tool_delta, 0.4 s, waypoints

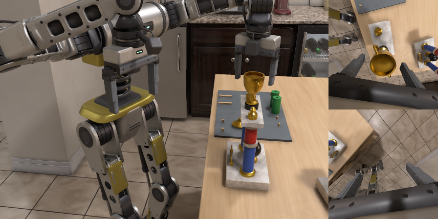R -73 302 676, 0 100 0, -65 0 -76, 110. L 246 354 912, 0 100 0, 82 0 -58, 89. Camera 668, -1 44 90, 100 3 0

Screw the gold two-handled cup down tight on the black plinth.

R500500500 L500500500500500500465
